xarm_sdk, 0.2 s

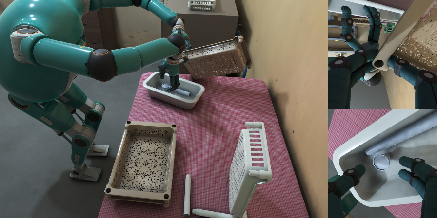R 560 -75 819, -16 26 -95, 64 -71 -30, 54, tips 0 -36 146, 12 35 147, -12 35 147. L 608 35 907, 11 -98 -16, 99 11 -1, 13, tips 0 16 144, 12 -12 145, -12 -17 146. Camera 645 -949 1475, -8 73 -68, 99 11 0
right.set_servo_cartesian([560.4, -75.3, 819.2, -162.3, -3.0, 41.0])
right.set_gripper_position(362)
right.move_thumb(0.0, -36.3, 145.5)
right.move_index(11.5, 34.5, 146.8)
right.move_middle(-11.5, 34.6, 146.5)
left.set_servo_cartesian([607.8, 34.5, 907.2, -177.7, 80.5, 98.7])
left.set_gripper_position(88)
left.move_thumb(0.0, 15.9, 144.2)
left.move_index(11.5, -12.0, 144.8)
left.move_middle(-11.5, -16.6, 145.9)

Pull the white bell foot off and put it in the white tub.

right.set_servo_cartesian([556.5, -85.9, 859.8, -164.7, -3.5, 43.2])
right.set_gripper_position(375)
right.move_thumb(0.0, -37.1, 145.6)
right.move_index(11.5, 35.6, 147.0)
right.move_middle(-11.5, 35.9, 146.5)
left.set_servo_cartesian([607.9, 34.4, 914.8, -179.4, 80.6, 97.0])
left.set_gripper_position(0)
left.move_thumb(0.0, -11.3, 129.5)
left.move_index(11.5, 5.8, 137.0)
left.move_middle(-11.5, 6.7, 135.4)
